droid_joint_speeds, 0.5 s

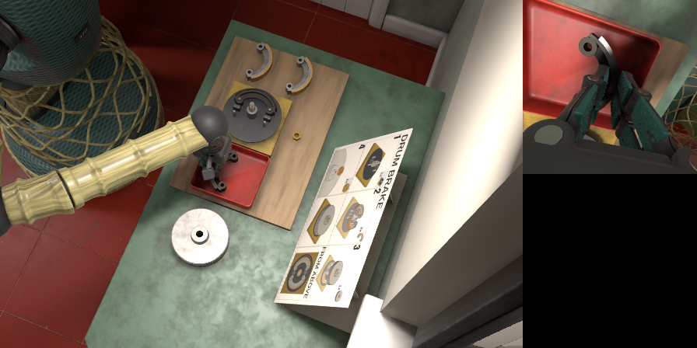R joints 120 40 67 109 -70 -81 -39, 692 -125 63, 0 0 -100, -98 -19 0, 15. Torso joints 437. Camera 1115 -612 1766, -17 29 -94, 85 53 1

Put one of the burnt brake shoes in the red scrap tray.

[-0.02, 0.00, -0.02, 0.01, -0.02, 0.03, 0.00, 0.72, 0.000]
